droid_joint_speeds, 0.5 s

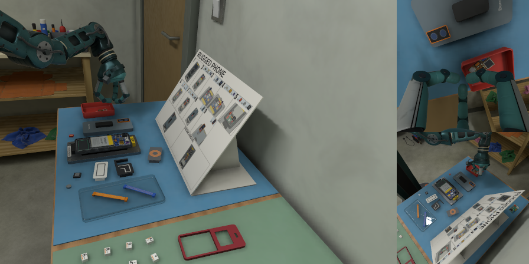R joints -31 46 51 -40 -100 -88, 563 210 47, 0 0 -100, -39 92 0, 14, tips 0 -15 137, 13 8 136, -14 8 137. Torso joints 663. Base. Camera 131 -693 498, 61 62 -49, 75 -66 9

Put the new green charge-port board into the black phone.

[-0.01, -0.03, 0.06, -0.01, -0.03, -0.02, 0.91, 0.000, 0.000, 0.000, 0.000, 0.000, 0.000, 0.000, 0.000, 0.000, 0.000, 0.267, 0.000, -0.003]
